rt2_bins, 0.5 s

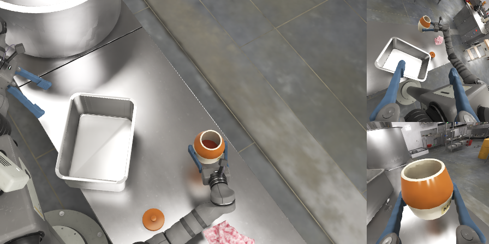R 736 -21 166, 24 91 -35, 97 -25 0, 119. L 232 220 472, 54 -51 -67, -33 -86 39, 124. Camera 274 -541 1772, 23 37 -90, 92 -39 8

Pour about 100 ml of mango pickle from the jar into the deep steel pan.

0 73 179 175 124 121 191 31 128 128 128 128 128 128 0
